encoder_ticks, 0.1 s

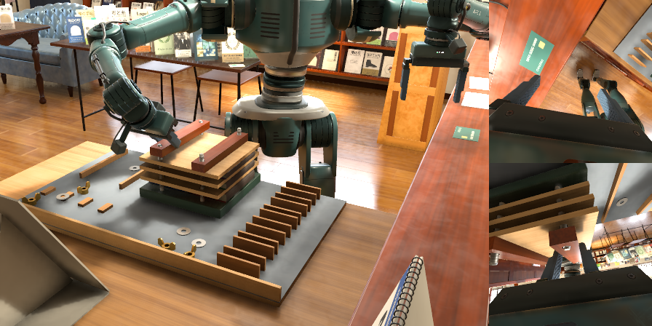R joints 69 56 -78 76 115 -111 -127, 387 -326 155, -61 36 -71, -51 -86 0, 33. L joints 83 65 -70 118 94 -104 41, 390 286 264, 0 0 -100, -20 -98 0, 110. Torso joints 487. Base. Camera 1495 -231 603, -91 7 -42, 7 100 2
2832,2690,1162,2908,3358,784,608,33,2993,2793,1251,3387,3114,869,2512,110,487,0,0,2048

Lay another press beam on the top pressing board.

2817,2683,1160,2895,3348,796,594,0,2993,2793,1251,3387,3114,870,2512,110,487,0,0,2048
